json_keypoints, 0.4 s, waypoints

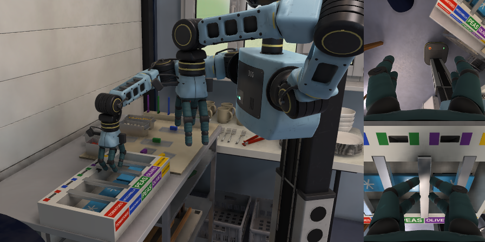R 537 -129 93, 0 0 -100, -50 -87 0, 15, tips 18 -15 130, 19 16 130, -19 16 130, -19 -16 130. L 347 221 338, 0 0 -100, 0 -100 0, 112, tips 19 66 131, 19 -66 131, -19 -66 131, -19 66 131. Base. Camera 521 981 619, -19 -93 -32, -98 19 1
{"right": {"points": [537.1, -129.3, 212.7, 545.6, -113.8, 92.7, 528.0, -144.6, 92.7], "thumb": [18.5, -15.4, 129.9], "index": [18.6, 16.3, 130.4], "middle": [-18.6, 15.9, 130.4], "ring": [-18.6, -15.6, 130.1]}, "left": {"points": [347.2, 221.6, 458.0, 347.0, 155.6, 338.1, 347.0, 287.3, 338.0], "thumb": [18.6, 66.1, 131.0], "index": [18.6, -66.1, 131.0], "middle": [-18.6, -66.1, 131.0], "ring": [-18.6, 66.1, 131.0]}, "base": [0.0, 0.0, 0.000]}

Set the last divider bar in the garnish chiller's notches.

{"right": {"points": [538.7, -130.1, 203.2, 542.6, -120.4, 83.2, 532.3, -138.4, 83.2], "thumb": [18.5, 0.6, 123.9], "index": [18.6, -11.6, 115.4], "middle": [-18.6, -13.0, 114.5], "ring": [-18.6, 12.2, 115.2]}, "left": {"points": [347.2, 221.6, 458.0, 347.0, 155.6, 338.1, 347.0, 287.3, 337.9]}, "base": [0.0, -0.1, 0.000]}
